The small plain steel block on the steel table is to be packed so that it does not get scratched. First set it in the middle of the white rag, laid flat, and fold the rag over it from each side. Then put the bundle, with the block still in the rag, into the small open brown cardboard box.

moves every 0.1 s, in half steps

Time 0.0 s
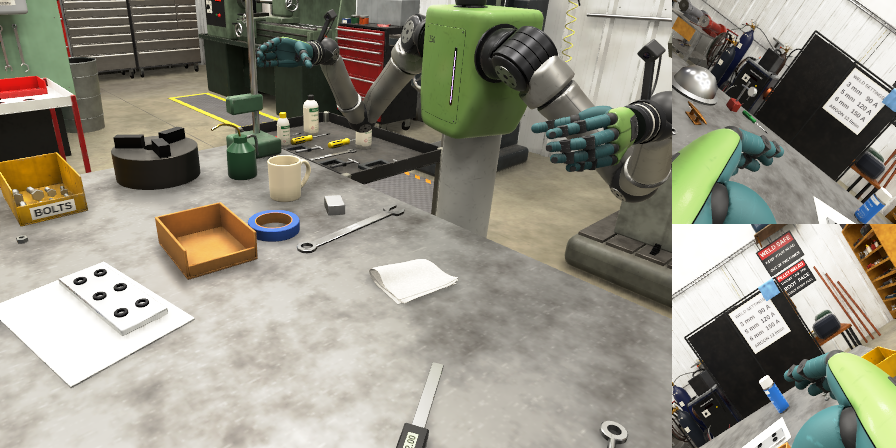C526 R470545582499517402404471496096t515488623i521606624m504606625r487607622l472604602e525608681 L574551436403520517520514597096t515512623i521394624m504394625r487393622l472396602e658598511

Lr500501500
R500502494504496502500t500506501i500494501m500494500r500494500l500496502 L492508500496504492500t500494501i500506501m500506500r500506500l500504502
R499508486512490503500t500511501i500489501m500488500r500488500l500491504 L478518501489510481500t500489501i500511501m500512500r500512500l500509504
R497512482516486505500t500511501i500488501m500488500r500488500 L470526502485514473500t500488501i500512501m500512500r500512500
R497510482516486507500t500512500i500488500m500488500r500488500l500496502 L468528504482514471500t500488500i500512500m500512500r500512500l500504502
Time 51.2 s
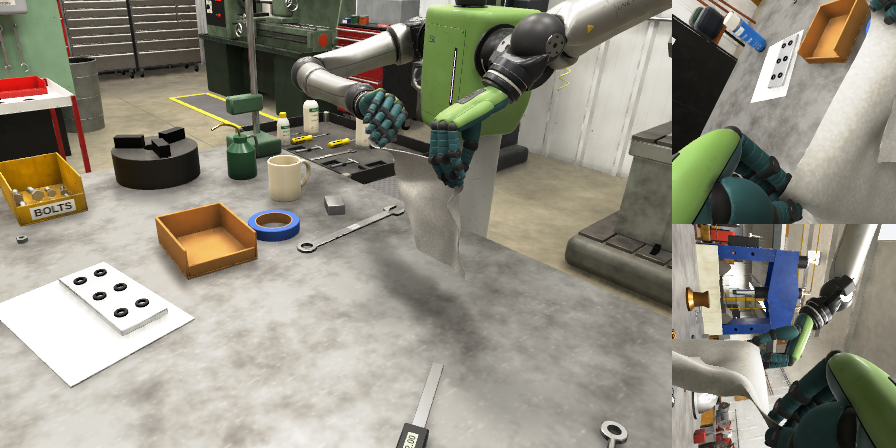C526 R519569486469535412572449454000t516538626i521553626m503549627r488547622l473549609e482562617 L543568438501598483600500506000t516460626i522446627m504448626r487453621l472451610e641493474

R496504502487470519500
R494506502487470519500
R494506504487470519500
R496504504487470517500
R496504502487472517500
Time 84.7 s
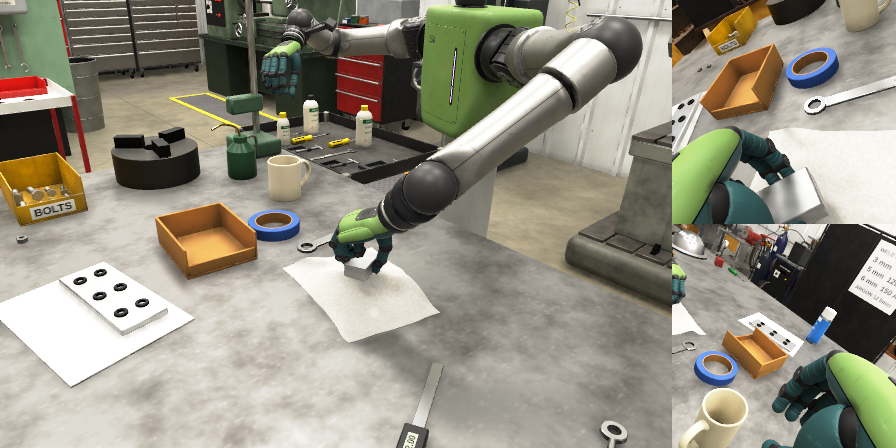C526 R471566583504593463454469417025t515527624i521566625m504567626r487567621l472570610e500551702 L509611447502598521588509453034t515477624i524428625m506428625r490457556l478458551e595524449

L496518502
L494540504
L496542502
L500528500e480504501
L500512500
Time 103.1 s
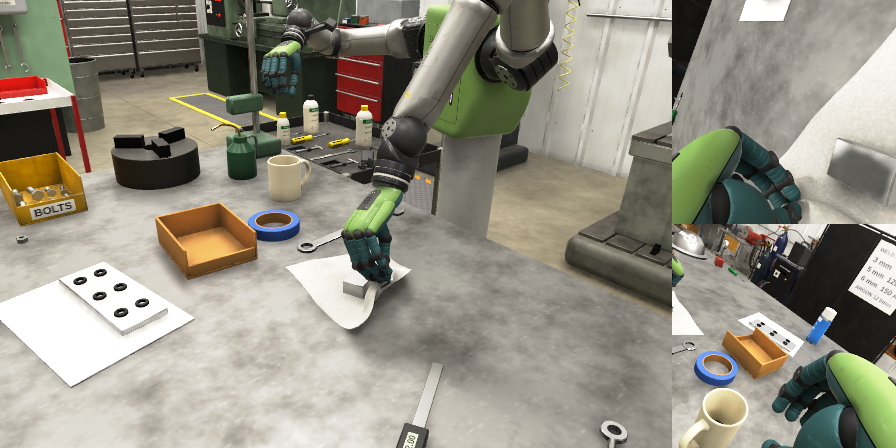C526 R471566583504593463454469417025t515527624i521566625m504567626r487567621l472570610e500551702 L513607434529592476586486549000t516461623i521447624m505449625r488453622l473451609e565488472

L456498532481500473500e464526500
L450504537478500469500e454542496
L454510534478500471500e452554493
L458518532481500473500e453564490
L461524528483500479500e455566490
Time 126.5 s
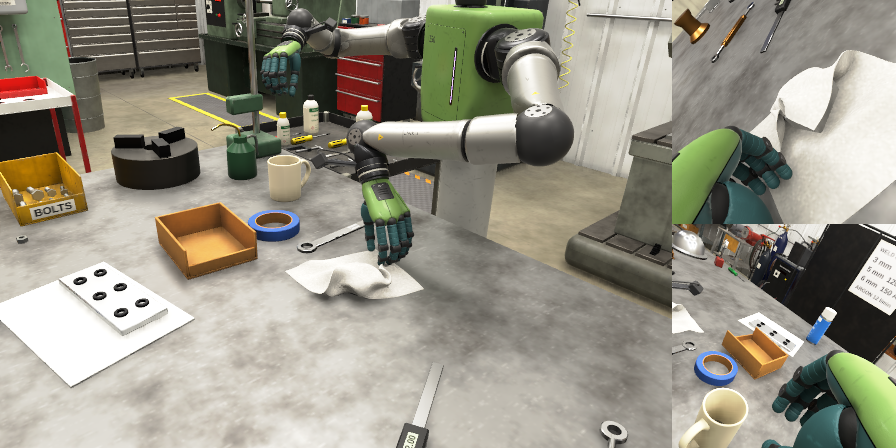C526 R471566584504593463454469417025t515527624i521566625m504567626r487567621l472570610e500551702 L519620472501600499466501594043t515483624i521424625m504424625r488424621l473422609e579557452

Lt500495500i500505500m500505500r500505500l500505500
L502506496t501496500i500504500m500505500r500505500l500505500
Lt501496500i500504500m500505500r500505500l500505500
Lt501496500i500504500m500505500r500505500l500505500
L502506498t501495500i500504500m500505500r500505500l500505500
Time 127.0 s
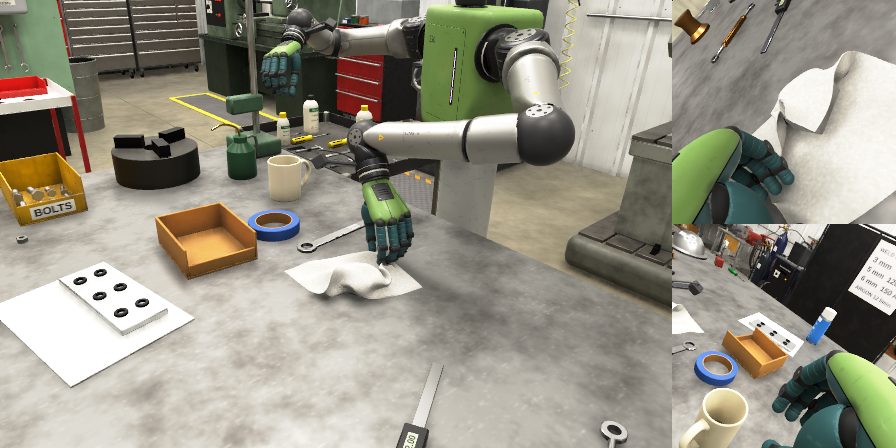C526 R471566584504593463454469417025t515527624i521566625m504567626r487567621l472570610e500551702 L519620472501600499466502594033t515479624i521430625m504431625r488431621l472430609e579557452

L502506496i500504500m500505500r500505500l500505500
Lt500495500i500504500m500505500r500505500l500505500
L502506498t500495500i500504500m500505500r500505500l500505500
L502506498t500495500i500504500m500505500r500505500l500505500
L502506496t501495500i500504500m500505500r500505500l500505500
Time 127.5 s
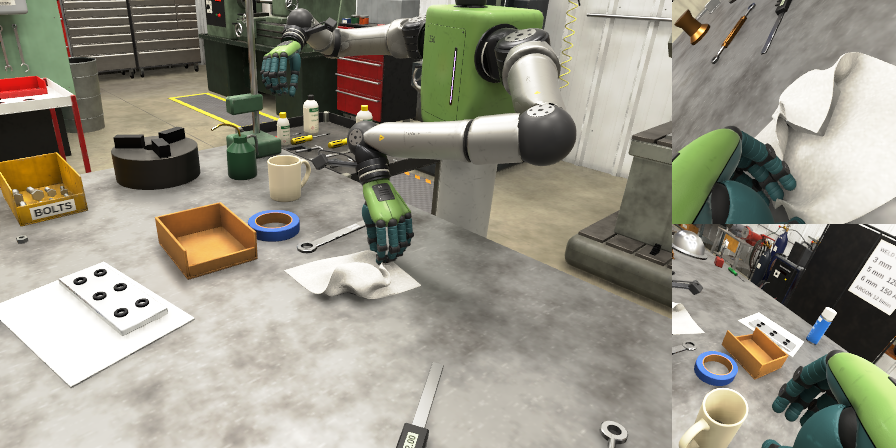C526 R471566584504593463454469417025t515527624i521566625m504567626r487567621l472570610e500551702 L519620471501600498466502594021t514473624i521436625m504438625r488439622l472438609e579557451

Lt501495500i500504500m500505500r500505500l500505500
L502506498t500495500i500505500m500505500r500505500l500505500
L502506498t500494500i500505500m500506500r500505500l500505500
L502506498t500494500i500505500m500506500r500505500l501505500
Lt500494500i500505500m500506500r500505500l501506500
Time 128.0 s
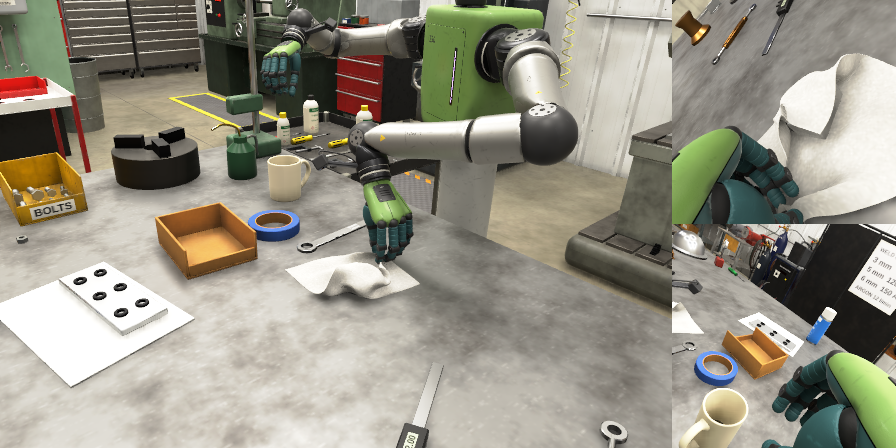C526 R471566583504593463454469417025t515527624i521566625m504567626r487567621l472570610e500551702 L520620470501600498465502594007t514466625i521443626m504445626r488447622l472446609e580556451

L502506500t500494500i500505500m500501500r500505500l500506500
Lt501493499i500506500r500505500
L502508498t500498499i500506499
Li500506499
Lt501493498i500504499m500503499
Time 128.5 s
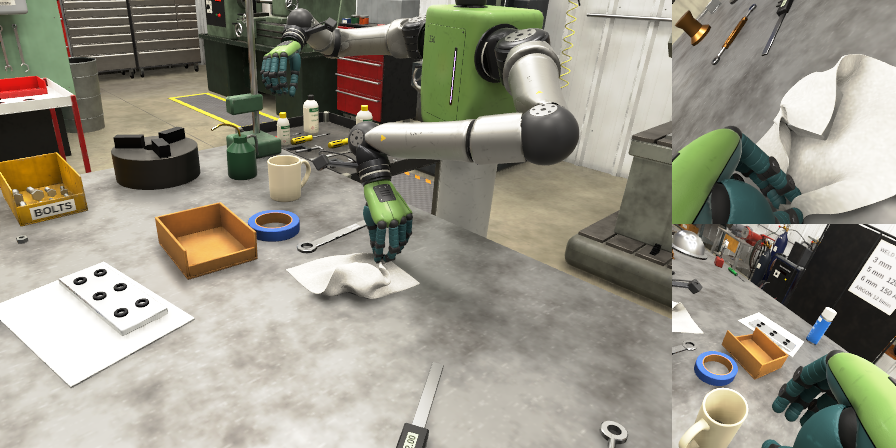C526 R471566584504593463454469417025t515527624i521566625m504567626r487567621l472570610e500551702 L520620470501600498465502594004t514466625i521449626m504445626r488453622l472451609e580556451

Lt501485496i499506497m500504498
Lt502479494i499509496m500505498
Lt503479493i499508496m501505498
Lt503479493m501505498
Li499509496m501506497
hold
Lm500506498
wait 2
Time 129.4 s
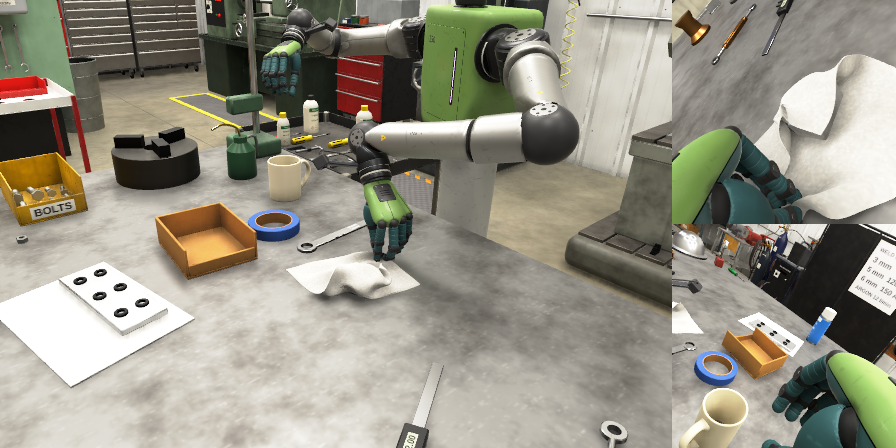C526 R471566584504593463454469417025t515527624i521566625m504567626r487567621l472570610e500551702 L520620470501600498466502594000t514464625i521450625m504446626r488453622l472451609e580556451

L498494494508500496500t502479492
L495480488514500493500
L493472484516502493500
L495470486516502493500
L498480492510500495500
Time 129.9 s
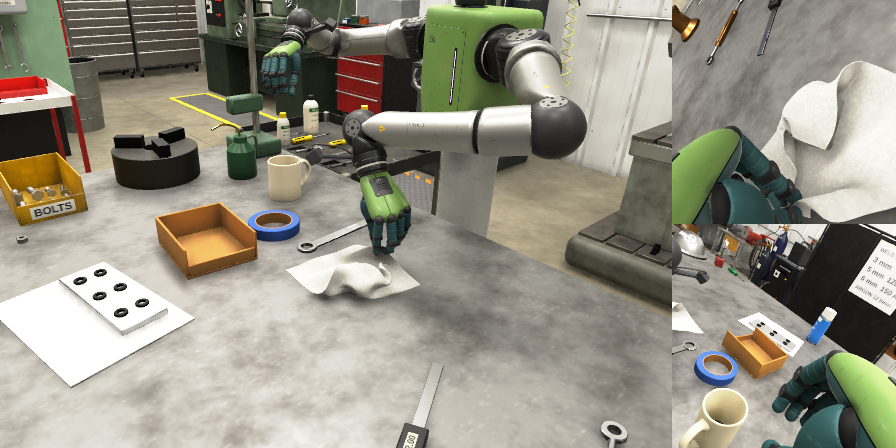C526 R471566583504593463454469417025t515527624i521566625m504567626r487567621l472570610e500551702 L519614467506599510466492594000t514464625i521450625m504446626r488453622l472451609e582553450

hold
hold
hold
L489490479514500493500
L480478457527500489500t503478492
L477472445533500486500
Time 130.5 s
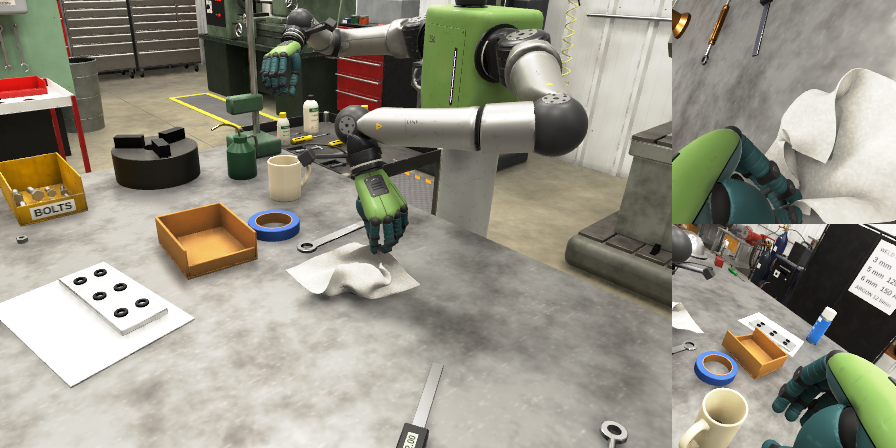C526 R471566583504593463454469417025t515527624i521566625m504567626r487567621l472570610e500551702 L517612463511597521465484592000t514464625i521450625m504446626r488453622l472451609e582552450

L477474447533500486500
L478482453531500486500
L480488455531500486500e468490506
L482494457531500486500e462486508
L482498461531500486500e456486510
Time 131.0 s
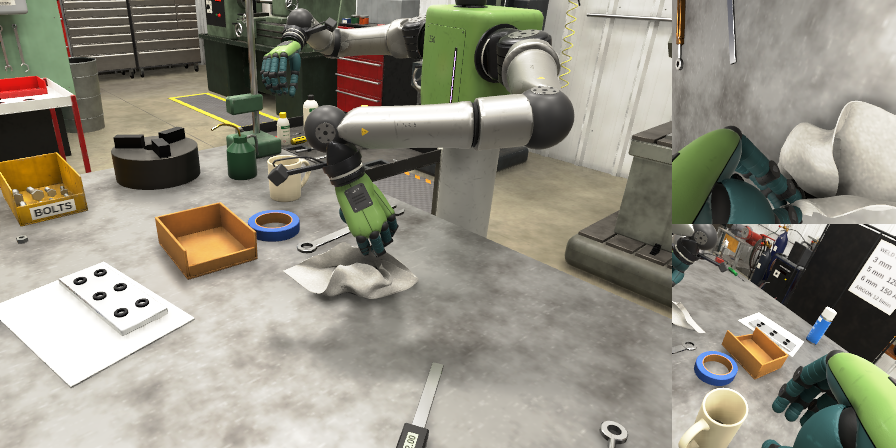C526 R471566583504593463454469417025t515527624i521566625m504567626r487567621l472570610e500551702 L512607451523584550461461583000t514464625i521450625m504446626r488453622l472451609e576549451

L482504463529500486500e451488515
L484510463523500489500e449492517
L486520467514500495500e461502516
L489528475e475508511
L495520484
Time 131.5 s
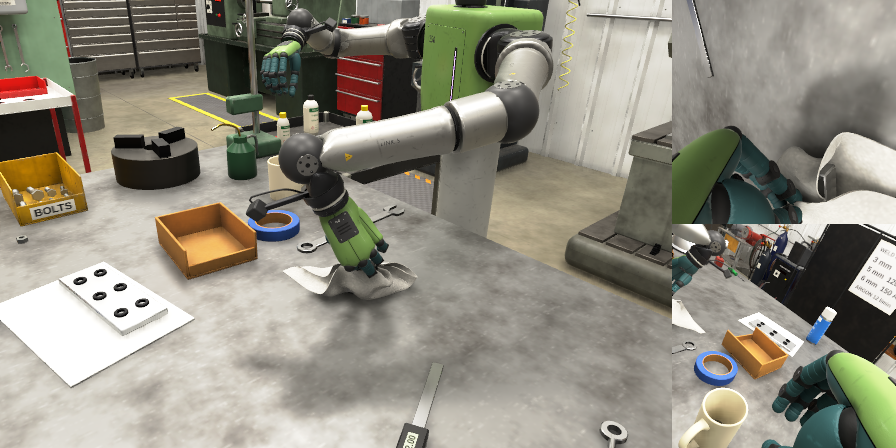C526 R471566583504593463454469417025t515527624i521566625m504567626r487567621l472570610e500551702 L508610443529571564458449575000t514464625i521450625m504446626r488453622l472451609e564548455

hold
L500500498498500500500
hold
hold
hold
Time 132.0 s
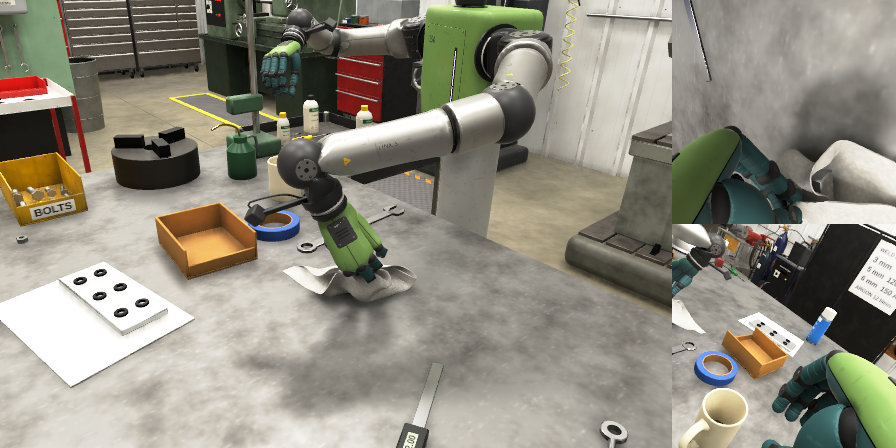C526 R471566583504593463454469417025t515527624i521566625m504567626r487567621l472570610e500551702 L508611442529572564458450576000t514464625i521450625m504447626r488453622l472451609e564549455

hold
hold
hold
hold
hold
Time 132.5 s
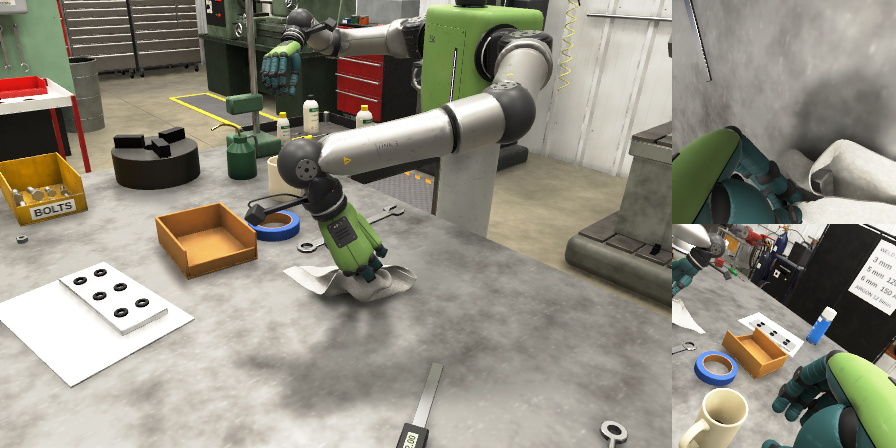C526 R471566583504593463454469417025t515527624i521566625m504567626r487567621l472570610e500551702 L508611442529572564458450576000t514464625i521450625m504447626r488453622l472451609e564549455

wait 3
Lt502481494i499506497m500503498r499498500l500497500
Lt501495497i500492501m500493499r499492500l498489501
Lt501511499i500481501m500486499r499474502l499478501
Lt501517500i500478501m500483500r500472501l500478500
Lt500518501i500481499m500485501r501483499l501487499
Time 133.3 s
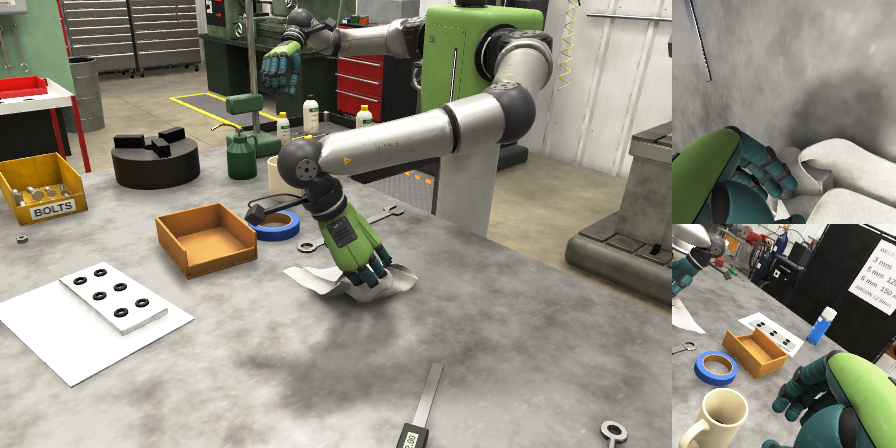C526 R471566583504593463454469417025t515527624i521566625m504567626r487567621l472570610e500551702 L508611442529572564458450576028t515475624i521434626m504431625r487427623l471429610e564549455

Lt500509500i500489498m500492500l502492499
Li500491499m500497500
Li500492499
hold
Li501493501
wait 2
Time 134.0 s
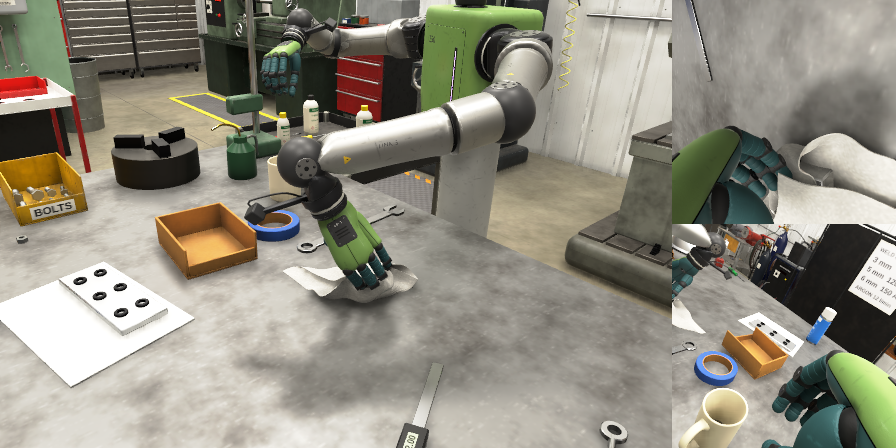C526 R471566584504593463454469417025t515527624i521566625m504567626r487567621l472570610e500551702 L508611442529572563458450576039t515481624i521427624m504426625r488425622l473423609e564548455

L493484488t500504500i501490501m500496500r500496500l500496500
L485462477500502500500t500510500i501482500m500491500r500490500l500490500
L481454483494510506500t500510500i500488500m500490500r500490500l501493500
L482458495487518515500i500497500l500496500
L486462501483522517500i500503500l500497500
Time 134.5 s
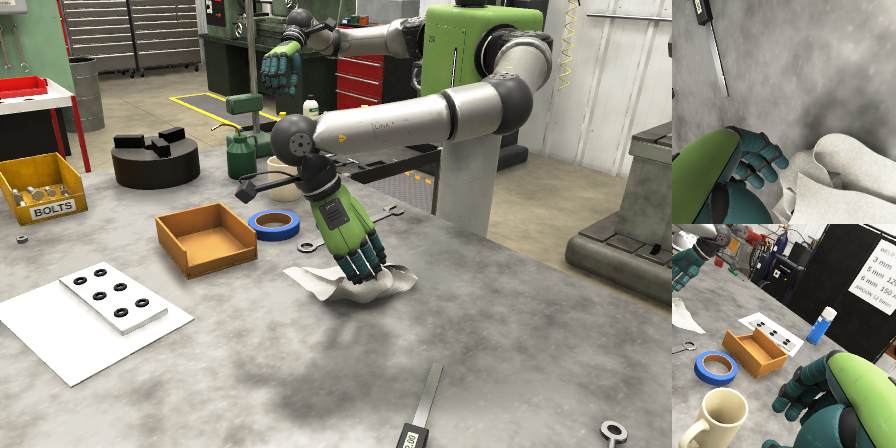C526 R471566583504593463454469417025t515527624i521566625m504567626r487567621l472570610e500551702 L504603439529576558466452581062t515490624i521411625m504415625r488415622l473415610e563545455

L484466507481524519500i500504500
L481474513481524519500
L481482519481524519500
L479492525483524519500l499499499
L477500529483524521500
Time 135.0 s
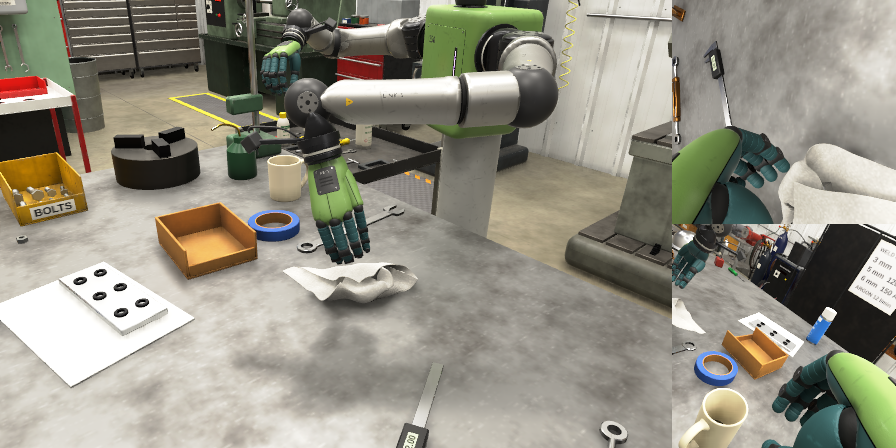C526 R471566583504593463454469417025t515527624i521566625m504567626r487567621l472570610e500551702 L499597442526589537493464593062t515491624i521415625m504415625r488414622l473412609e570541452

L476506531481524521500l500500499
L478508533481524519500l501501500
L478508533483524519500e512496497
L476510533483524519500
L476508533481524519500
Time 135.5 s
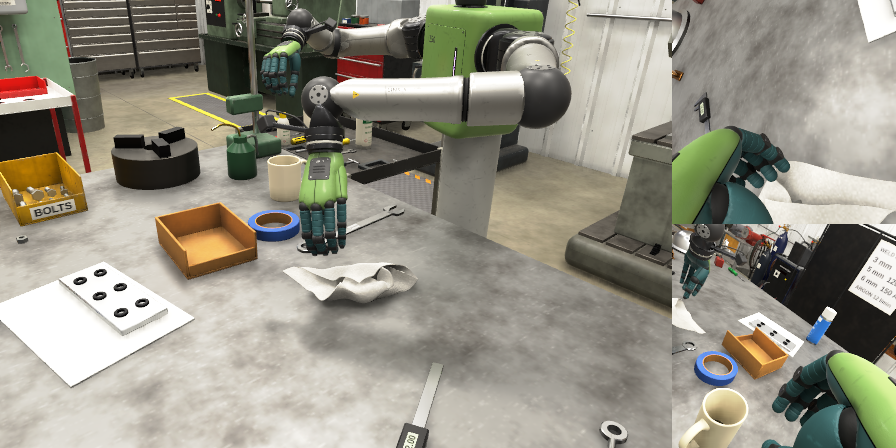C526 R471566583504593463454469417025t515527624i521566625m504567626r487567621l472570610e500551702 L492599450515598515520482596062t515491624i521415625m504415625r488414622l473412609e574541451

L476510535481524521500
L478510533483524521500
L480510531485522519500
L487504519491514511500
L496502506496504504500
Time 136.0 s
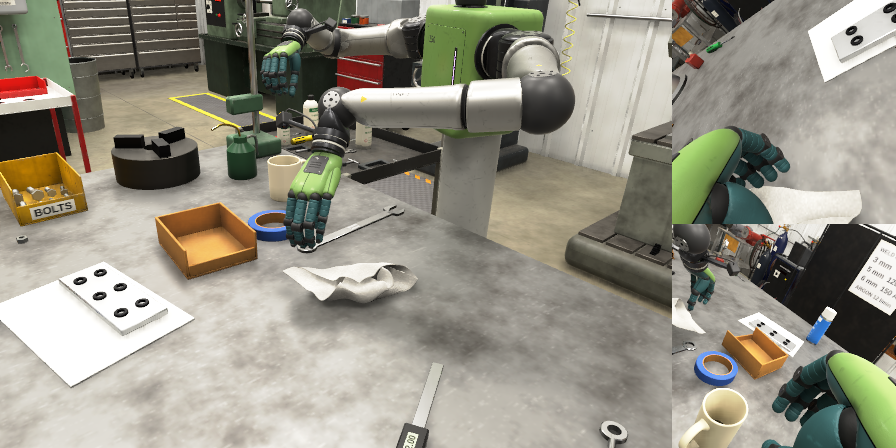C526 R471566583504593463454469417025t515527624i521566625m504567626r487567621l472570610e500551702 L486601457500600498541502591062t515491624i521415625m504415625r488414622l473413609e576543451

hold
hold
L494522502
L490546505500502500500
L488556505
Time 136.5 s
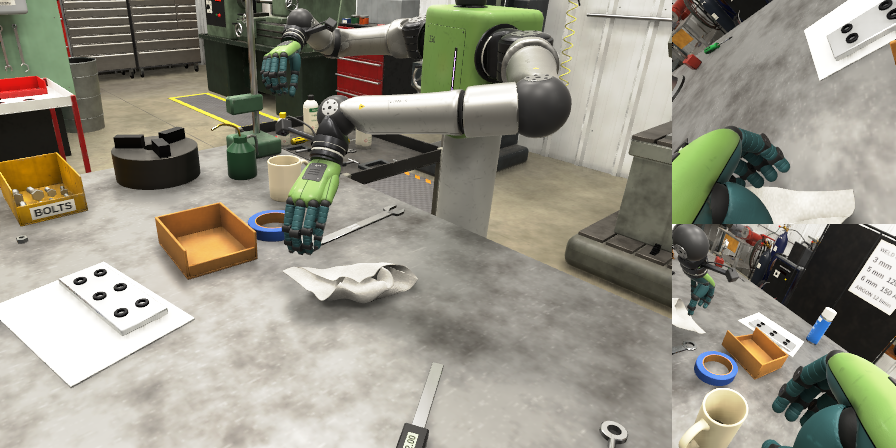C526 R471566583504593463454469417025t515527624i521566625m504567626r487567621l472570610e500551702 L485606457500600498541502591062t515491624i521415625m504415625r488414622l473413609e575545451

L488556505e482514507
L490552505500502500500
L492546504
L496538502
L498526500
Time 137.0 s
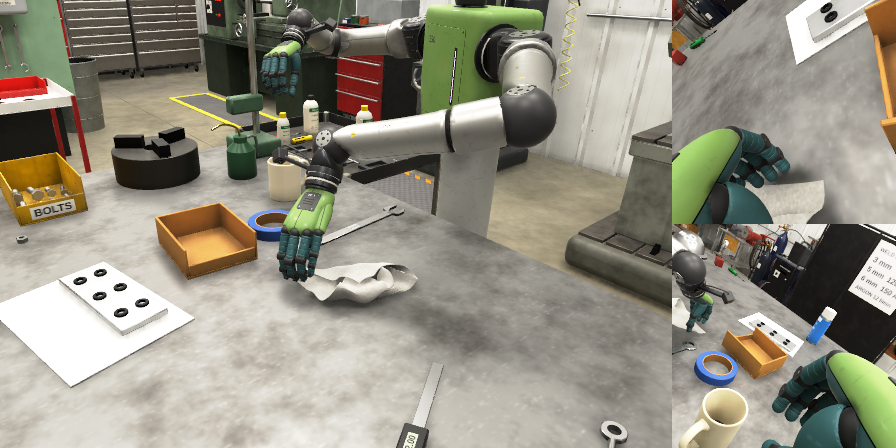C526 R471566583504593463454469417025t515527624i521566625m504567626r487567621l472570610e500551702 L482619458500600498542502591062t515491624i521415625m504415625r488414622l473413609e571550453

L500514500
L500504500
hold
hold
Lt501494500i500506500m500505500r500505500l500506500
hold
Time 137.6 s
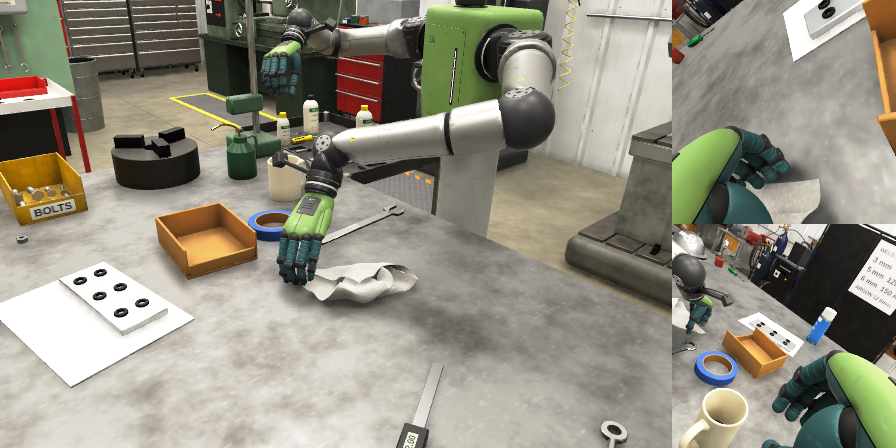C526 R471566584504593463454469417025t515527624i521566625m504567626r487567621l472570610e500551702 L482621458500600498542502591058t514491624i521418625m504417625r488417622l473417609e571550453

Li500506500m500505500r500505500l500505500
Lt501494500i500505500m500505500r500505500l500505500
Li500505500m500505500r500505500l500505500
Lt500494500i500505500m500505500r500505500l500505500
Li500504500m500505500r500505500l500505500
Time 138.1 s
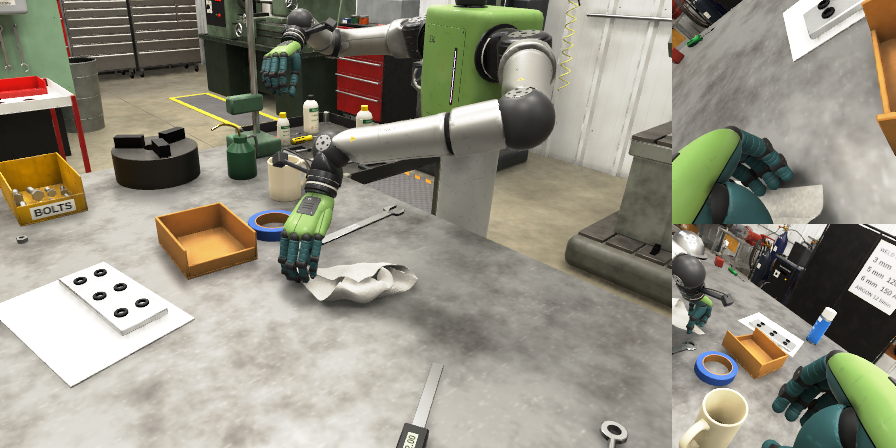C526 R471566584504593463454469417025t515527624i521566625m504567626r487567621l472570610e500551702 L482621459500600498542502591047t515488624i521426625m504425625r488425622l473424609e571550453

Lt500494500i500504500m500505500r500505500l500505500
Lt501494500i500504500m500505500r500505500l500505500
Li500504500m500505500r500505500l500505500
Lt501494500i500504500m500505500r500505500l500505500
Lt500494500i500504500m500505500r500505500l500505500
